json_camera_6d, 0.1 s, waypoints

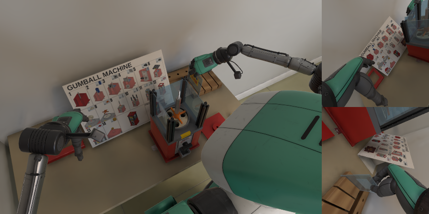R 163 -156 1057, -22 11 97, -90 37 -24, 0, tips 15 37 125, 24 52 126, 6 53 126, -10 40 66, -21 39 60. L -232 89 670, -1 55 83, 9 83 -55, 96, tips 15 16 121, 21 -108 123, 4 -110 123, -13 -111 119, -28 -108 100. Base. Camera 925, 1 -56 -83
{"right": {"position": [0.163, -0.156, 1.057], "rotation": [0.384, 0.923, -0.021, -0.897, 0.368, -0.244], "gripper": 0.000, "thumb": [0.015, 0.037, 0.125], "index": [0.024, 0.052, 0.126], "middle": [0.006, 0.053, 0.126], "ring": [-0.010, 0.040, 0.066], "little": [-0.021, 0.039, 0.060]}, "left": {"position": [-0.232, 0.089, 0.670], "rotation": [0.996, -0.065, 0.061, 0.088, 0.829, -0.552], "gripper": 0.096, "thumb": [0.015, 0.016, 0.121], "index": [0.021, -0.108, 0.123], "middle": [0.004, -0.110, 0.123], "ring": [-0.013, -0.111, 0.119], "little": [-0.028, -0.108, 0.100]}, "base": [0.000, 0.000, 0.000]}

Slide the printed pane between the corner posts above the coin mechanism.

{"right": {"position": [0.163, -0.156, 1.057], "rotation": [0.384, 0.923, -0.021, -0.897, 0.367, -0.244], "gripper": 0.000, "thumb": [0.016, 0.050, 0.120], "index": [0.022, 0.045, 0.123], "middle": [0.006, 0.049, 0.122], "ring": [-0.010, 0.040, 0.064], "little": [-0.021, 0.039, 0.057]}, "left": {"position": [-0.232, 0.089, 0.671], "rotation": [0.996, -0.067, 0.063, 0.091, 0.829, -0.552], "gripper": 0.096, "thumb": [0.016, 0.017, 0.121], "index": [0.022, -0.112, 0.121], "middle": [0.004, -0.110, 0.123], "ring": [-0.013, -0.111, 0.119], "little": [-0.028, -0.109, 0.099]}, "base": [0.000, 0.000, 0.000]}
